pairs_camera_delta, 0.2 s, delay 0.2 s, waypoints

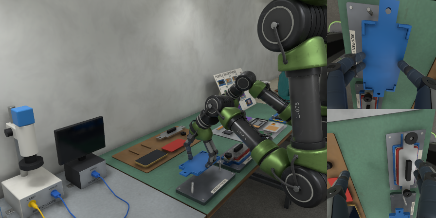R 302 79 1227, 1 96 30, 75 19 -63, 126, tips 0 -75 146, 12 74 147, -12 74 147. L 136 190 977, 1 95 30, -76 -19 62, 64, tips 0 42 145, 12 -40 147, -12 -40 147. Base. Camera 569, -1 -95 -30

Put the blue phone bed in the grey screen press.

R: position x=+0 y=+0 z=+0 rotation rx=-0.2 ry=+0.2 rz=-0.1 index index_x=+0 index_y=+0 index_z=+0 middle middle_x=+0 middle_y=+0 middle_z=+0 | L: position x=+25 y=+14 z=-22 rotation rx=-0.2 ry=-0.4 rz=-0.1 grip=-15 thumb thumb_x=+0 thumb_y=-18 thumb_z=-3 index index_x=+0 index_y=+13 index_z=-2 middle middle_x=+0 middle_y=+13 middle_z=-2 | base forward=+0 left=+1 turn_left=+0.0
